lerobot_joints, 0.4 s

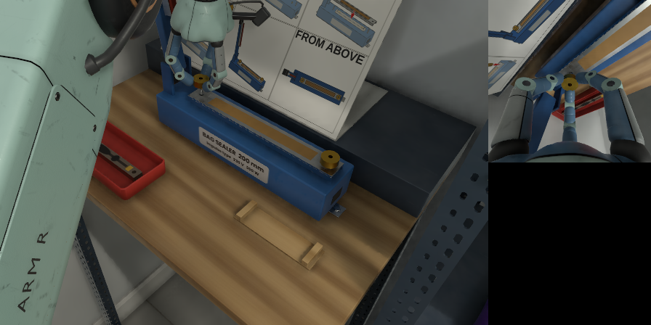R joints -6 41 57 3 70 -169, 623 86 115, 3 8 -100, -99 10 -2, 22, tips 0 -19 145, 17 10 146, -16 9 146. Torso joints 239. Base. Camera 48 -141 517, 70 17 -70, 28 -96 4
{"j1.pos": -6.2, "j2.pos": 40.7, "j3.pos": 57.5, "j4.pos": 3.3, "j5.pos": 70.3, "j6.pos": -169.1, "grip.pos": 16, "thumb_x.pos": 0.0, "thumb_y.pos": -18.9, "thumb_z.pos": 145.5, "index_x.pos": 17.1, "index_y.pos": 9.6, "index_z.pos": 145.8, "middle_x.pos": -16.1, "middle_y.pos": 9.5, "middle_z.pos": 145.9, "t1.pos": 239.5, "forward.pos": 0.0, "left.pos": 0.0, "turn_left.pos": 0.0}

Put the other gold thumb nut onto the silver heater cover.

{"j1.pos": -6.1, "j2.pos": 41.0, "j3.pos": 58.2, "j4.pos": 3.4, "j5.pos": 69.2, "j6.pos": -169.2, "grip.pos": 5, "thumb_x.pos": 0.0, "thumb_y.pos": -10.2, "thumb_z.pos": 141.5, "index_x.pos": 5.0, "index_y.pos": 3.1, "index_z.pos": 139.7, "middle_x.pos": -5.2, "middle_y.pos": 3.2, "middle_z.pos": 139.9, "t1.pos": 239.5, "forward.pos": 0.0, "left.pos": 0.1, "turn_left.pos": 0.0}
